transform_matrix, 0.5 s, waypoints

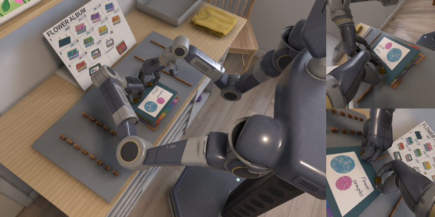R 538 -62 83, 1 0 -100, 85 53 1, 20, tips 15 29 124, 24 64 126, 6 63 126, -10 40 66, -22 39 59. L 538 51 82, 0 0 -100, 30 95 0, 19, tips 16 -30 125, 24 -64 126, 6 -65 126, -10 -40 66, -21 -39 59. Base. Camera 161 547 941, 24 -51 -83, -85 -53 7
right matrix: -0.535 0.845 0.005 0.538 0.845 0.535 0.004 -0.062 0.000 0.006 -1.000 0.083; gripper: 0.020; thumb: 0.015 0.029 0.124; index: 0.024 0.064 0.126; middle: 0.006 0.063 0.126; ring: -0.010 0.040 0.066; little: -0.022 0.039 0.059
left matrix: -0.953 0.303 -0.003 0.538 0.303 0.953 0.002 0.051 0.004 0.001 -1.000 0.082; gripper: 0.019; thumb: 0.016 -0.030 0.125; index: 0.024 -0.064 0.126; middle: 0.006 -0.065 0.126; ring: -0.010 -0.040 0.066; little: -0.021 -0.039 0.059
base: 0.000 0.000 0.000

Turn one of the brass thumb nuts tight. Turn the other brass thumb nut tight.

right matrix: -0.459 0.888 0.004 0.538 0.888 0.459 0.003 -0.061 0.001 0.004 -1.000 0.084; gripper: 0.002; thumb: 0.017 0.049 0.118; index: 0.022 0.049 0.122; middle: 0.005 0.052 0.122; ring: -0.009 0.040 0.061; little: -0.020 0.040 0.056
left matrix: -0.953 0.303 -0.003 0.539 0.303 0.953 0.003 0.051 0.004 0.001 -1.000 0.081; gripper: 0.001; thumb: 0.018 -0.054 0.116; index: 0.022 -0.051 0.121; middle: 0.005 -0.051 0.120; ring: -0.010 -0.040 0.061; little: -0.020 -0.040 0.054
